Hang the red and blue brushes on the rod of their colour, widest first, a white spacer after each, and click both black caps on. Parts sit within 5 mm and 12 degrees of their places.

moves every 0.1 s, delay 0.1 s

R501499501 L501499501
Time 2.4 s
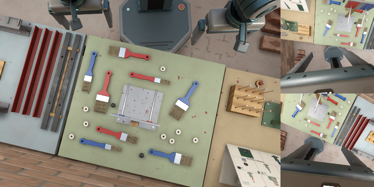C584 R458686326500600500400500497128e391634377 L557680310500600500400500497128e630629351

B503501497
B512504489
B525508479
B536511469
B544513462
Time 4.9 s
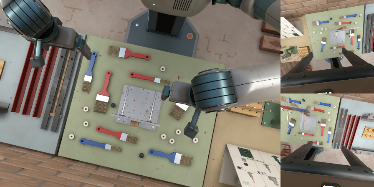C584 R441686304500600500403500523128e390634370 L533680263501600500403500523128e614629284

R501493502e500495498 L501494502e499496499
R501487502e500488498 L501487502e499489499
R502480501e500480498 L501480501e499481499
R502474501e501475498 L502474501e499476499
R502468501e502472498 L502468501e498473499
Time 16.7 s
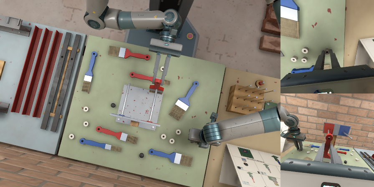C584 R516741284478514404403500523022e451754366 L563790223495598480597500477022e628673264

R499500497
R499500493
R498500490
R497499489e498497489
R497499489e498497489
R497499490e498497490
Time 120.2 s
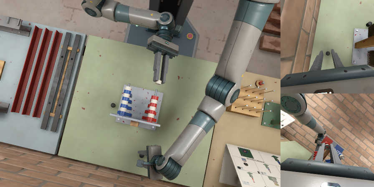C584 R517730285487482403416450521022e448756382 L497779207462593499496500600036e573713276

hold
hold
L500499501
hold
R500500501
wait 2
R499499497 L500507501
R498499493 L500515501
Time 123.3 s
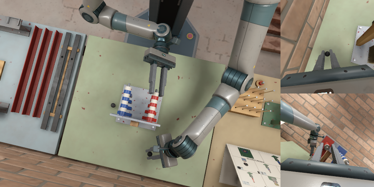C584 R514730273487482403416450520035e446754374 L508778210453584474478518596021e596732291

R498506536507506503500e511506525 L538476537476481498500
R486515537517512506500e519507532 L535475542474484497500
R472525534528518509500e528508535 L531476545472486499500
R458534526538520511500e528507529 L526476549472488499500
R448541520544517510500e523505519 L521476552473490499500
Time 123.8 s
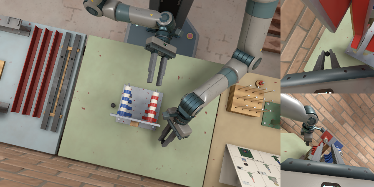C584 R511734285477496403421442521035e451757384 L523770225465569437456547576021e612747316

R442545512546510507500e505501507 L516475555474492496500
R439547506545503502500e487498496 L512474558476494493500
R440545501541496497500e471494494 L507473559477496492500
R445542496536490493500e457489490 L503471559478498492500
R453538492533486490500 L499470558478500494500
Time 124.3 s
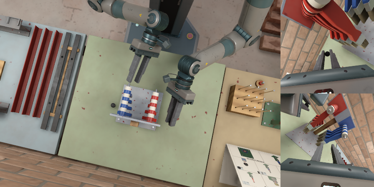C584 R488752289463549421429431490035e451757388 L530760247476545414453572551021e616755346

R460533488530484489500 L496470557478503496500
R467530483530482488500 L492470556478506498500
R473528478530481488500 L489469555478509501500
R479527472531478488500 L485467554479512504500
R487525466531473489500 L480465552479515506500
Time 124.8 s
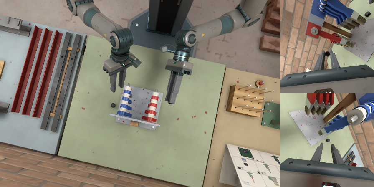C584 R471767283488583445428455447035e431749378 L528748269474519405458586529021e620755369

R493521464530467490500 L476464547479517508500
R496515467526463492500 L473465539481518508500e523492499
R497510475520463493500 L474469528484517508500
R498509483514469494500 L478475514487514506500
R498510490509477496500 L483482503491510505500
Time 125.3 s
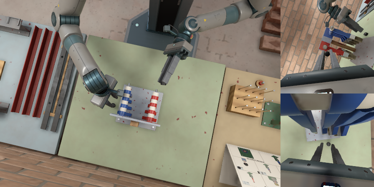C584 R466776270512597480453488412035e420737352 L520735286456492411454588515021e629752375

R499511495505486498500 L489489497
R500511499 L494494495498503501500
hold
R501504501 L500499498
hold
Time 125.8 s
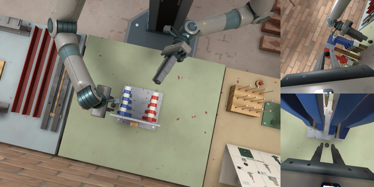C584 R466780267520598496478500402035e420733346 L514730286447481418451587512021e630752369

hold
hold
R500507501 L500500497
R500514501 L499499493
R501520501 L498499490
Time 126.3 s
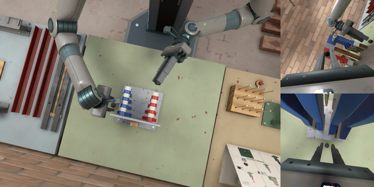C584 R466781267520598496478500402035e420733346 L514730286447481418452587512021e630752368

R501521500 L498499489
R501518500 L498500489
R500514501 L498500490
R500509501 L498499493
R500505501499500500465 L499499495
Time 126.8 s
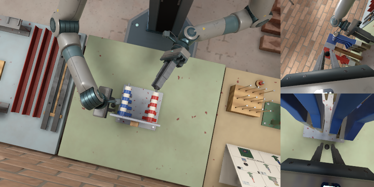C584 R466790266520598496478500402035e421735347 L513730281447481418452587512021e629753365

hold
hold
hold
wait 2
L499499497
L499499494
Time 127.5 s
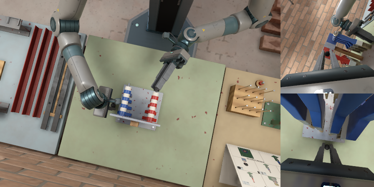C584 R466791266520598495478500402021e421735348 L513730279447481418452587512021e628753364

L498499491
L498499491
L498499489
L497499487
L497500487
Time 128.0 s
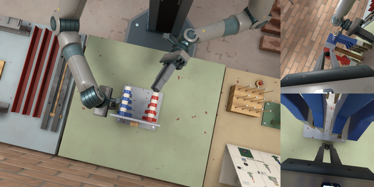C584 R466790267520598495478499402021e421735348 L512730278446481418452587512021e628753363

L498500488
hold
hold
hold
hold
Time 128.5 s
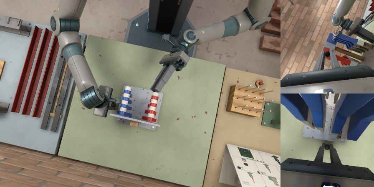C584 R466790267520598495478499402021e421735348 L512730277446481418452587512021e627753362

L499500493
L500500496
L500499498
L501499500500499500513
L501499501
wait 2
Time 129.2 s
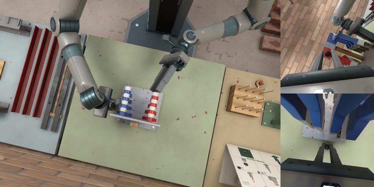C584 R466791266520598495478500402021e421735348 L512730277447481418452587512034e627753362

L501499504
L502499508e503499500
L503499513
L503499516
L503499517
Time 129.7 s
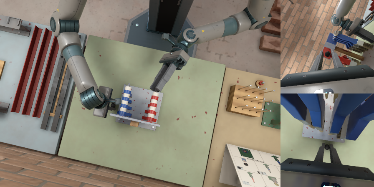C584 R466791266520598495478499402021e421735348 L512730279447481417452587512034e628753363

L502499513
L502499509500500500466
L501499505
hold
hold
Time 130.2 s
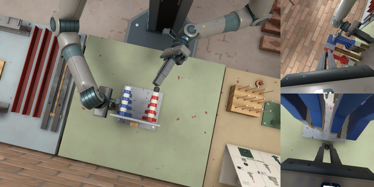C584 R466791267520598495478500402021e421735348 L513729283447481417452587512008e629752367

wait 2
L500499498
L500499496
L499499493
L498499491
L498499490
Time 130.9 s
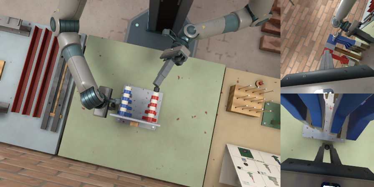C584 R466791267520598495478500402021e421735348 L513729282447481417452587512000e629753366

L497499487
L497499486
L497499485
hold
L497500486
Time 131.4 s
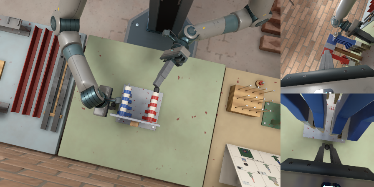C584 R466790267520598495478499402021e421735348 L513729282446481418452587512000e628753365

hold
hold
L499500494
L500500501
L501500504
L501500507500500500534
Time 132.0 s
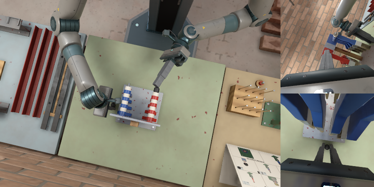C584 R466791267520598495478499402021e421735348 L513729282447481417452587511000e628753365

hold
L501498506
hold
L501499502
L500500496
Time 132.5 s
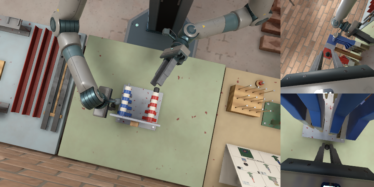C584 R466791266520598495478499402021e421735348 L513729283447481417452587511034e629753367

L499500491
L499500488
L499500488
L499500491
L500499495500500500466
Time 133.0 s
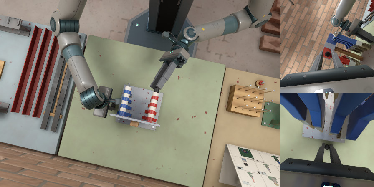C584 R466791267520598495478500402021e421735348 L513730280447481418452587511034e628753365

L500499498
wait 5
L501500501
L501500502
L501500503
hold
Le502499498
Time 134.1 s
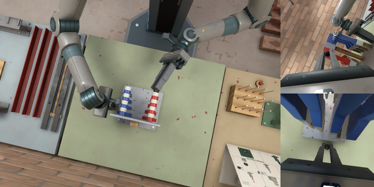C584 R466791267520598495478500402021e421735348 L512730279447481418452587512021e628753364

hold
hold
hold
R500493501 L501500502
R501485502500501500500 L501499501500500500511
R502477503497507501500e500502504
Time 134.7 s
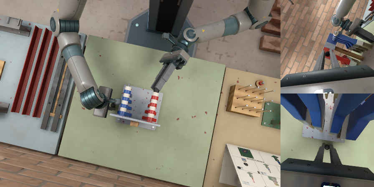C584 R466790267520598495478500402021e421735348 L512730279447481418452587512021e628753363

R503473507494514503500 L501499502
R505474514487524506500 L502499507
R505476521479530508500 L504499514500500500518
R507474529469527509500 L514498524
R509468534462519511500 L525497532
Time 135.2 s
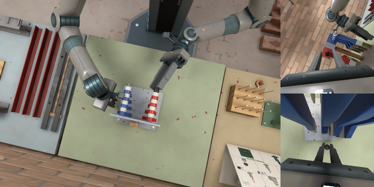C584 R466782269514598483461490408021e421739356 L513730280447481418452587512045e629752364

R513460535458509513500e506519581 L539496534
R518454534458502515500e509515577 L548496531
R523449532459497517500e511511571 L549496523
R527445530460493519500e512506566 L545496517
R532441528461490521500e511502560 L534496512
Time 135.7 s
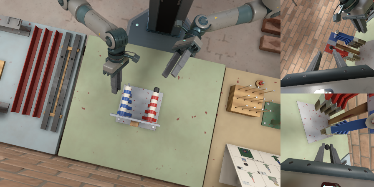C584 R471769282492576435451440437021e423746387 L526729292446482417452587512050e645744373

R535438527461488523500e509499554 L523496509
R536437524462486523500 L513497505
R536439520465486523500
R531446511469487520500 L502499501
R525456502475489517500
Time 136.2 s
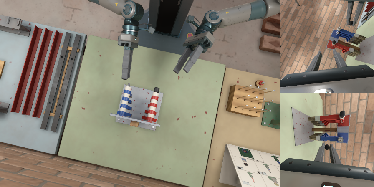C584 R484742293488524404484404478021e426746407 L537728296446482418452587512050e655738374

R516471495483492512500
R508485490
R502494492e494499489
R500498495
hold
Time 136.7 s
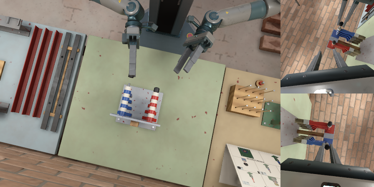C584 R491731292496500400500400500021e424746407 L537728295447481417452587512050e655738374

hold
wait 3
L499500501
hold
hold
hold
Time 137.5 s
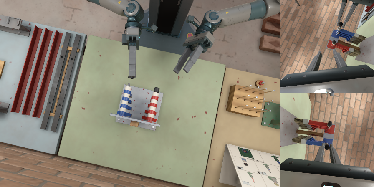C584 R491731291497500400501400500021e424745405 L537728296447481417452587512050e655738374

R499499497
R498499493
R498499489
R497500488
R497500489
R498500490
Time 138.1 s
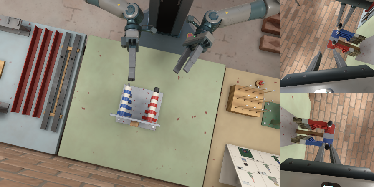C584 R490731288497499400501400501021e424746403 L537728296447481417452587512050e655738374

R498499492
R499499494
R499499496
hold
hold
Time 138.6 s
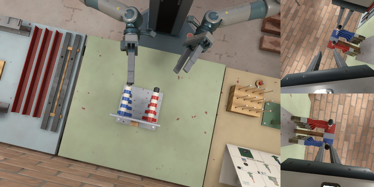C584 R489731284497500400501400500021e424746400 L537728296447482417452587512050e655738374

hold
R500499498
R499499495
R498499492
R498499490
R497499488
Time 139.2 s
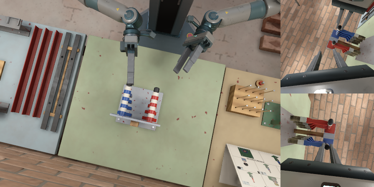C584 R489731284497500400500400500021e423746400 L537728296447481417452587512050e655738374

R497499487
R497499488
hold
hold
hold
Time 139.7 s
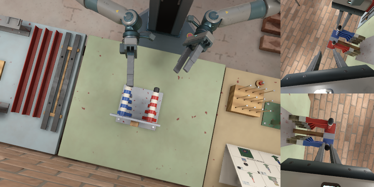C584 R488731281497500400500400500022e423746398 L537728296447481417452587512050e655738374

hold
R499499495
R499499497
R500499499
R500499500499500500513
hold
R501499501
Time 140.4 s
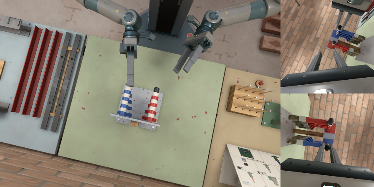C584 R488731281497499400501400501033e423746398 L537728296447481417452587512050e655738374

R501499502
R501499504
R503499508
R505499514e501500508
R507499518e502500511
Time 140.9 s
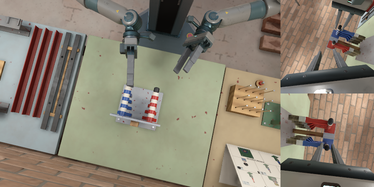C584 R489731282497499400500400501034e424746399 L537728295447481417452587512050e655738374

R507499519
R505500515
R503500510500500500466
R502500505
hold
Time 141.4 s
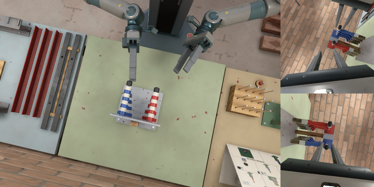C584 R491731288497499400501400501034e425746403 L537728296447481417452587512050e655738374

hold
hold
hold
hold
R499499498
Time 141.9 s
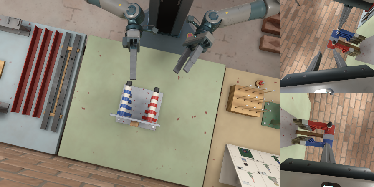C584 R491731288497499400500400501000e425746403 L537728296447481417452587512050e655738374

R499499496
R498499493
R498499491
R497499490
R497499488
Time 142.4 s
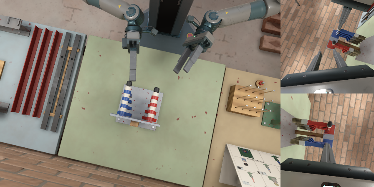C584 R491731287497499400500400501000e425746402 L537728296447481417452587512050e655738374

R496499486 L500500499
R496500485
hold
R496500486500500500500
hold
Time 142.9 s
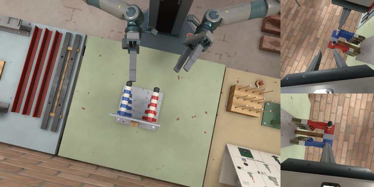C584 R491731287497499400500400501000e425746401 L537727297447481418452587511050e655738374

hold
hold
hold
hold
R498500494
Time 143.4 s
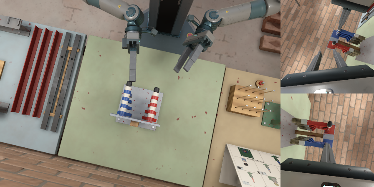C584 R491731287497499400500400501000e425746401 L537727296447481418452587511050e655738374

R500500501
R501500505
R502500507500500500534
R502500507
hold
